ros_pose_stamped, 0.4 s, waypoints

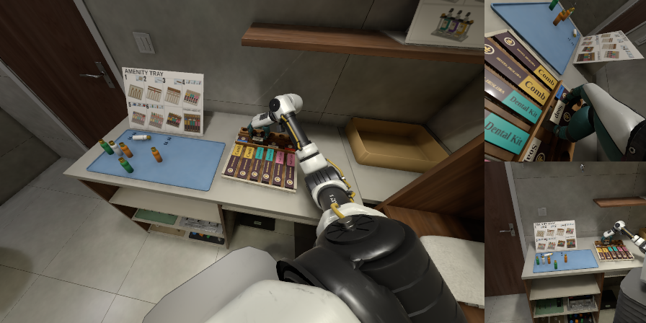R 547 -438 72, 14 -14 -98, 70 71 0, 46, tips 16 17 125, 21 78 127, 3 78 127, -10 40 66, -21 39 60. Base. Head -32 47. Camera 82 -47 579, 55 -36 -76, -52 -85 2
pose: {position: {x: 0.5470, y: -0.4380, z: 0.0716}, orientation: {x: 0.378, y: 0.921, z: -0.038, w: 0.091}}
gripper: {position: 0.0465}
thumb: {thumb_x: 0.0157, thumb_y: 0.0166, thumb_z: 0.1251}
index: {index_x: 0.0215, index_y: 0.0780, index_z: 0.1266}
middle: {middle_x: 0.0032, middle_y: 0.0780, middle_z: 0.1271}
ring: {ring_x: -0.0098, ring_y: 0.0401, ring_z: 0.0661}
little: {little_x: -0.0213, little_y: 0.0391, little_z: 0.0600}
base: {forward: 0.0000, left: 0.0000, turn_left: 0.000}
head: {pan: -0.551, tilt: 0.815}

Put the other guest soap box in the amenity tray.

pose: {position: {x: 0.5470, y: -0.4380, z: 0.0656}, orientation: {x: 0.378, y: 0.921, z: -0.037, w: 0.089}}
gripper: {position: 0.0325}
thumb: {thumb_x: 0.0155, thumb_y: 0.0223, thumb_z: 0.1247}
index: {index_x: 0.0213, index_y: 0.0750, index_z: 0.1264}
middle: {middle_x: 0.0034, middle_y: 0.0754, middle_z: 0.1266}
ring: {ring_x: -0.0098, ring_y: 0.0401, ring_z: 0.0643}
little: {little_x: -0.0210, little_y: 0.0391, little_z: 0.0600}
base: {forward: -0.0001, left: 0.0000, turn_left: 0.000}
